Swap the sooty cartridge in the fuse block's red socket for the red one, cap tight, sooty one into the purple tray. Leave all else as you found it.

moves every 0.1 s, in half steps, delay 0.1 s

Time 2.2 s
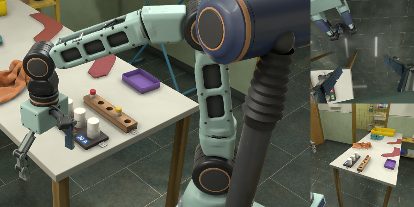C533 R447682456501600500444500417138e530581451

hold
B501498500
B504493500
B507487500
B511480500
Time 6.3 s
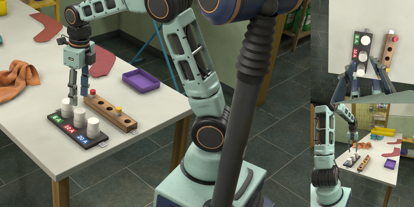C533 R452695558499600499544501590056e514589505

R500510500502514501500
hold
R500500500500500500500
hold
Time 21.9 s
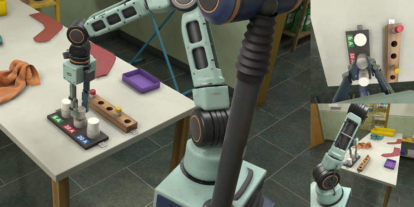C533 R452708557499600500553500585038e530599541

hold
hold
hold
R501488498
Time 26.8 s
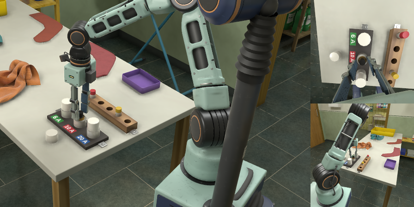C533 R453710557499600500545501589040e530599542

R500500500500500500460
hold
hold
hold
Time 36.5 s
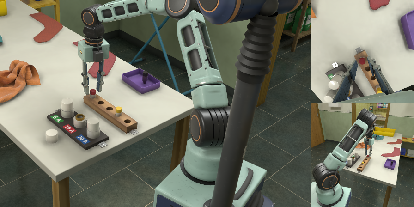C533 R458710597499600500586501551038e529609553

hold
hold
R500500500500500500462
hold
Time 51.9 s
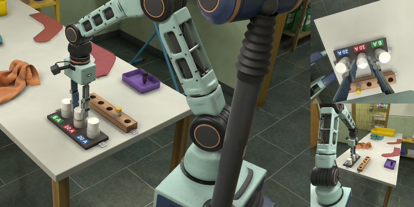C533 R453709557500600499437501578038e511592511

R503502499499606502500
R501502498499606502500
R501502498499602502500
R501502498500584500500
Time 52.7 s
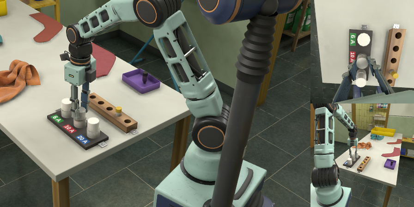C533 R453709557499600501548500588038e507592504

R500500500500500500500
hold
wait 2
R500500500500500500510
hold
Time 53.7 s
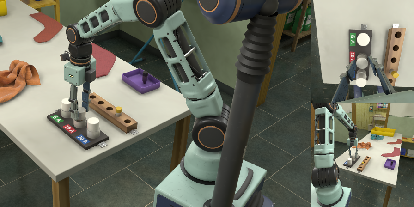C533 R453709557499600501548500588048e507592504

R501502498500458500500
R503502499500432500500
R500500500500410500500
R500500500500398500500
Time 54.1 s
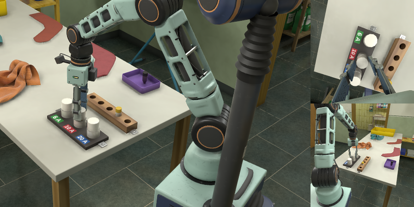C533 R453709557499600500511500599048e508592506

R500500500501396498500
R500500500501396498500
R500498500500398500500
R500498500500396500500
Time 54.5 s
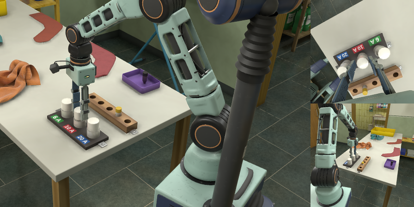C533 R453709557500600499438501578048e511592510

R500500500500396500500
R500500500500398500500
R500500500500396500500
R500500500502398501500
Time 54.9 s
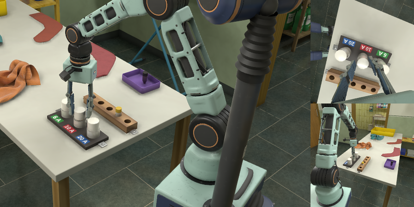C533 R453709557500600499401501510048e513592514

R500500500502398501500
R500500500501398498500
R500500500501398498500
R500500500501396498500
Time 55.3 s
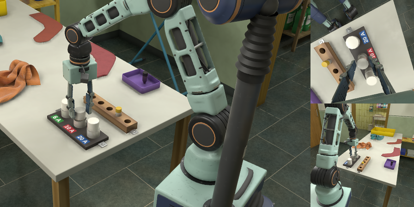C533 R453709557501600500422501438048e515591517

R500500500500396500500
R500500500500396500500
R500500500500396500500e517502522
R500500500501396498500
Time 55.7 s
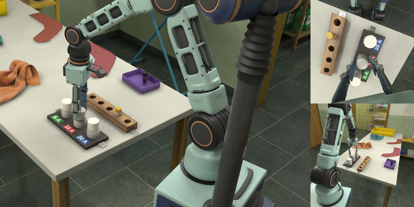C533 R453709557501600500489500401048e518592521

R502500501501398498500
R500500500500398500500
R500500500500398500500
R500500500500396500500
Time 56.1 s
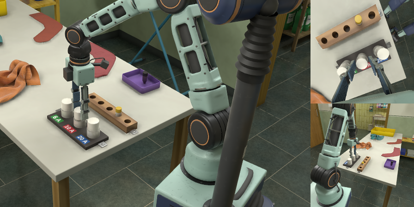C533 R453709557501600501563500422048e521592525

R500500500500398500500
R500500500502398501500
R500500500503396499500
R500500500501398498500
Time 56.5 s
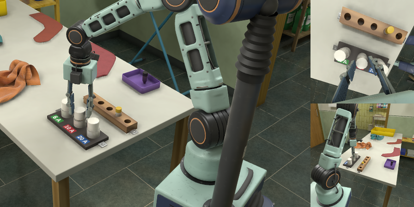C533 R453709557499600501599501489048e524593529

R500502500501400498500e517512534
R500500500500396500500
R500500500500398500500
R500500500500414500500
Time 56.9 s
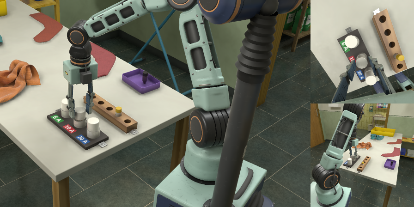C533 R453709557499600501578500562048e528595536

R500500500500436500500
R500500500500464500500
hold
R500500500500498500500
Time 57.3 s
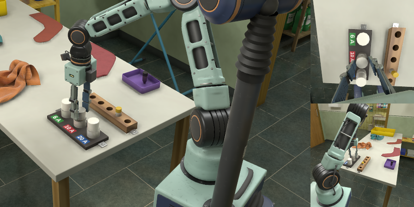C533 R453709557499600500547501588048e530598540

hold
R500500500500500500460
R500500500500500500460
R500500500500500500460
R500500500500502500460
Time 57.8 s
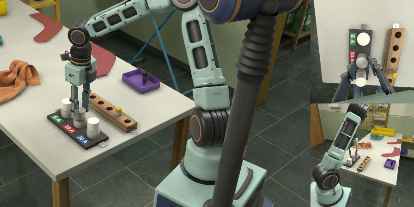C533 R453709557499600500547501588041e530598540

hold
R500500500500518500500
R500500500500540500500
R500500500500568500500
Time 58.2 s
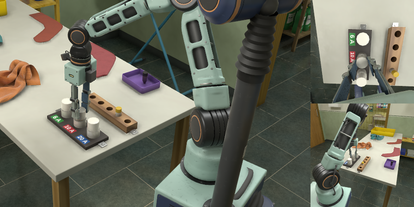C533 R453709557499600500552501585038e530597539

R500500500500592500500
R500500500499604502500
R501500503499608502500
R501500503499606502500
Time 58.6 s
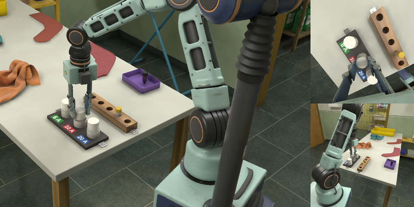C533 R453709556499600501592500538038e526595534

R503500502499604502500
R503500502499608502500
R503500502499606502500
R503500502499608502500
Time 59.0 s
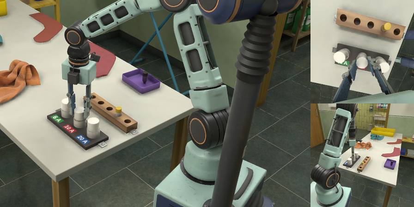C533 R452709557501600501592500460038e523593528

R506500501501606503500
R506500501501608503500
R506500501500606500500
R507500500500606500500
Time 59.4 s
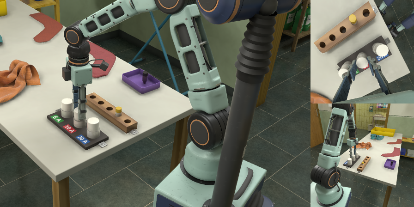C533 R452709557500600500534500406038e520592524

R507500500500608500500
R505500499498606499500
R507500497498606499500
R507500497498604499500
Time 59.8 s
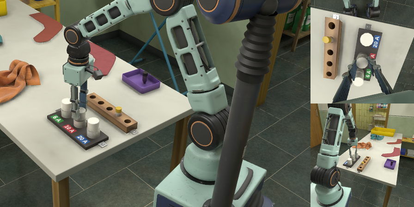C533 R452709557501600500455501411038e517592520

R507500497497606501500
R505500496497606501500
R505500496497606501500
R505500496497606501500
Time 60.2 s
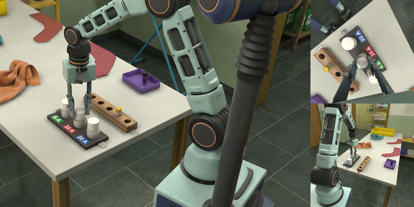C533 R452709558501600500405501469038e514592516

R503500495496606502500
R503500495498606503500
R503500495499608502500
R500500496499608502500
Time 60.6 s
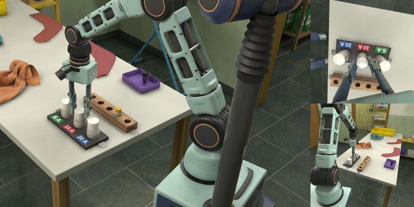C533 R453709558501600499412501547038e511592512

R500500496499606502500
R500500496499604502500
R499500497499604502500
R499500497499592502500
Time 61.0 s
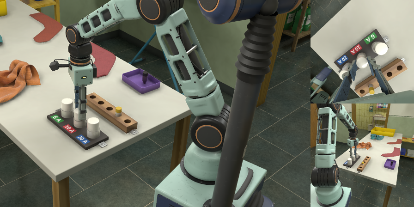C533 R453709557500600500474500597038e509592508

R499500497499580502500
R498500499499560502500
R500500500499546502500
R500500500499532502500e504498500
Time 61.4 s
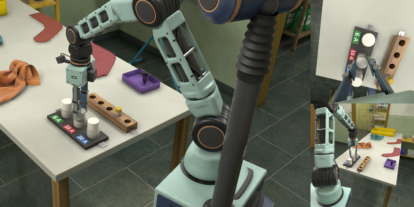C533 R453710557500600500532500595038e506593505

R500500500499522502500
R500500500499512502500
hold
hold
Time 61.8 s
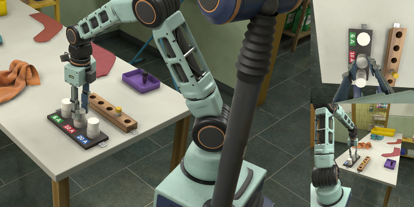C533 R453710557499600500547500588038e507593504

R500500500500504500518
hold
hold
hold
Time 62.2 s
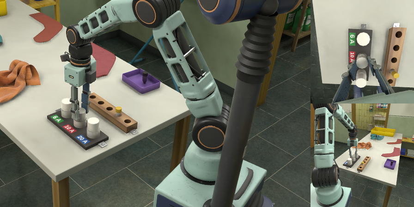C533 R453710557499600500548500588044e507593504

hold
hold
R500496500
R500486500
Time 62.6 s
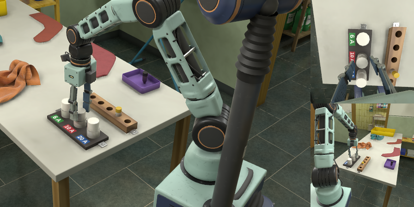C533 R453710557499600500549500587056e507593504

R500470500
R500450500
R501436498
R500436500
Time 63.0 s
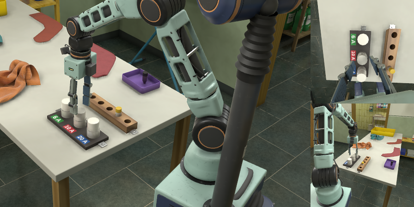C533 R453701557499600500549500587056e510591503

R500448500
R500468500
R500480500
hold
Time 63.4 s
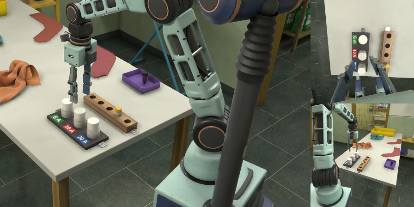C533 R453691557499600500549500587056e514588502

hold
hold
hold
hold
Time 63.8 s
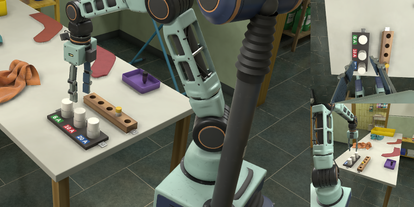C533 R453691557499600500549500587056e514588502

hold
hold
hold
hold
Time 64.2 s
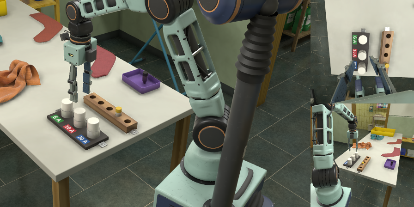C533 R453691557499600500549500587056e514588502

done
